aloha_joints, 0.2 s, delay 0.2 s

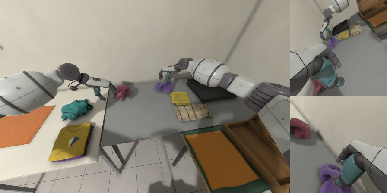R joints 97 48 -73 72 86 -41 -12, 942 -320 931, 16 9 -98, 85 49 18, 50, tips 21 23 153, 30 93 155, 6 93 154. L joints 94 52 -69 101 97 -58 -30, 729 147 976, 3 -8 -100, -33 94 -9, 36, tips 21 -30 153, 30 -86 155, 6 -86 155. Torso joints 452. Base. Head -10 42. Camera 213 -14 1415, 73 -13 -67, -17 -98 0
[1.643, 0.913, -1.196, 1.761, 1.693, -1.015, -0.519, 0.30, 0.021, -0.030, 0.153, 0.030, -0.086, 0.155, 0.006, -0.086, 0.155, 1.691, 0.845, -1.280, 1.255, 1.504, -0.721, -0.207, 0.42, 0.021, 0.023, 0.153, 0.030, 0.093, 0.155, 0.006, 0.093, 0.154, 0.452, 0.000, 0.000, 0.000, -0.175, 0.734]

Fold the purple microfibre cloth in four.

[1.643, 0.913, -1.196, 1.762, 1.693, -1.015, -0.518, 0.30, 0.021, -0.030, 0.153, 0.030, -0.086, 0.155, 0.006, -0.086, 0.155, 1.688, 0.777, -1.265, 1.140, 1.565, -0.764, -0.331, 0.42, 0.021, 0.023, 0.153, 0.030, 0.093, 0.155, 0.006, 0.093, 0.154, 0.452, 0.000, 0.000, 0.000, -0.176, 0.735]
